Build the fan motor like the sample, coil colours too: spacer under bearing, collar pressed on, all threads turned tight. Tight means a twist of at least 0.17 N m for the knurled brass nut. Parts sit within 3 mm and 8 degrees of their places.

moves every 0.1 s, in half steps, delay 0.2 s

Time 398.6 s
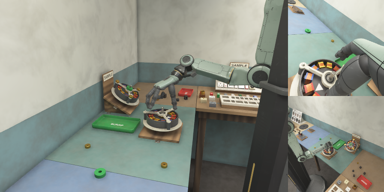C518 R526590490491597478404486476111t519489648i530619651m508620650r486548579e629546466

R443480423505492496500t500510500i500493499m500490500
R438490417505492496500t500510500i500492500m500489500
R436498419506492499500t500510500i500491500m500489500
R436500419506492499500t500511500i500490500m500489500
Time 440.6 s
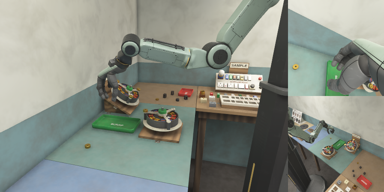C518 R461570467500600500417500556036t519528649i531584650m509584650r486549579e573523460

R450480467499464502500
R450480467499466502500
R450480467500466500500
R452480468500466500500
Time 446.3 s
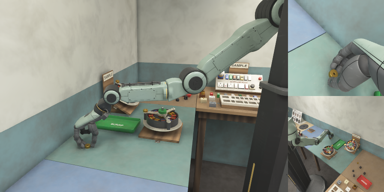C518 R439621452500600500400500506019t519534649i531574650m509572650r486549579e554550460

Ri500497500
Rt501507498i499499499m499496498
Rt501511498i499498499m499494499r500500497
Rt501513497i499497498m500494498
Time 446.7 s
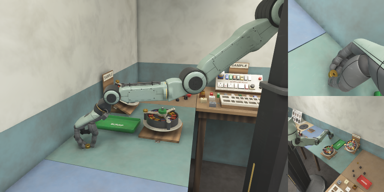C518 R438621452500600500400500506018t519534649i531571650m508571650r486549579e554550460

Rm500495498r500500496
Ri499496499r500500497
Rr500500497
R500498500r500500497
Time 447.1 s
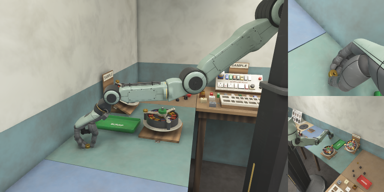C518 R438621452500600500400500506016t519536649i531572650m508570650r486549575e554550460

R500494500r500501497
hold
Rr500501497
hold
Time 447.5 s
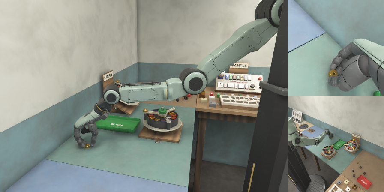C518 R438621452500600500400500506016t520536649i530572650m508570650r486550571e554551460

Rr500501497
R500498500
R500490500e497488500
R500474500e497472500
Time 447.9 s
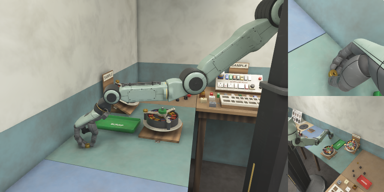C518 R438620452500600500400500506016t520536649i530572650m508570650r486551568e554551460

R500456500e500460500
R502450501e500458500
R502450501t499510497r500501499e500458500
R500458500e500458500
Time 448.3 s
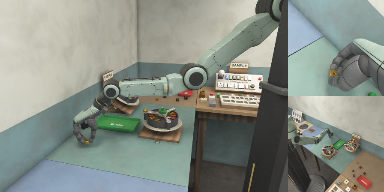C518 R438612452500600500400500506016t520536649i530572650m508570650r486551568e554543460

R500470500e497458500
hold
hold
R500500500
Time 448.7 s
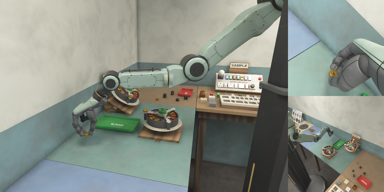C518 R438605452500600500400500506016t519536649i530572650m508570650r486552567e554536460

hold
hold
R523494503500494500500
R545488507500490500500
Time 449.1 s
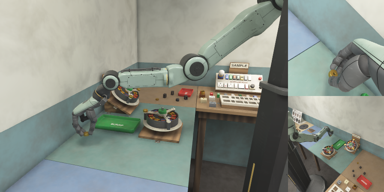C518 R438606452500600500400500506016t519536649i530572650m508570650r486552567e554536460

R561486512500486500500
R570480514500484500500
R575482514500482497500
R582480515500480497500
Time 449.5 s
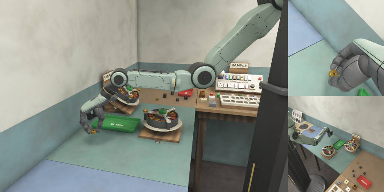C518 R450602454499600501400499496016t519536649i530572650m508570650r486552567e567548462

R589478515498478499500
R597478519498476499500
R601476519500474497500
R605474520500474497500
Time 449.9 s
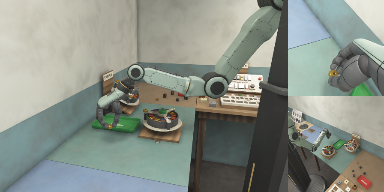C518 R469598457499600500402499480016t519536649i530572650m508570650r486552567e583559466

R605474517500474497500
R605476517500474497500
R604476519500474497500
R604474519500476497500
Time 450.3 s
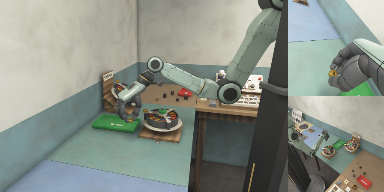C518 R492592461499600500408499461016t519536649i530572650m508570650r486552567e599566468

R604474519501476496500
R602478518501474496500
R598484517500476497500
R588496517500478497500
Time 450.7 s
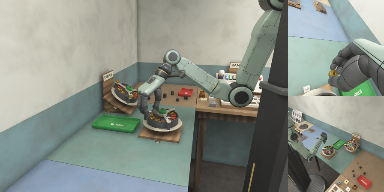C518 R515586465499600500417499445016t519536649i530572650m508570650r486552567e612569469

R575510514500480497500
R551524509500488497500
R522536504
R504530501500498497500
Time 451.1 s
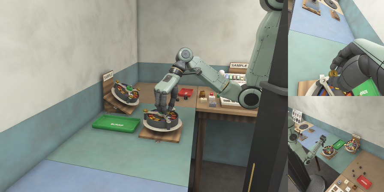C518 R531588468499600500425499434016t519536649i530572650m508570650r486552567e623570467

hold
R499502502501500498500
hold
hold
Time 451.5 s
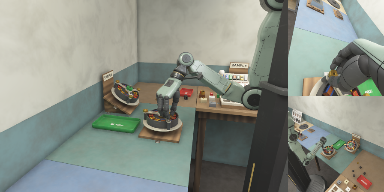C518 R532592468500600500425500434016t519536649i530572650m508570650r486552567e624571467

R503500500500500503500t499510498i500495498
R502504501502500507500
R502504501502500507500
R502504501
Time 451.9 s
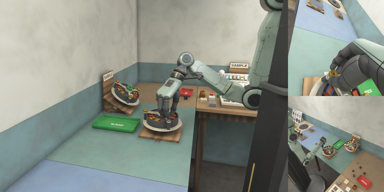C518 R532593468498600501425499434016t518536649i531571649m508570650r486552567e626571466

R500504500499500502500
R500506500
R500508500
R500508500
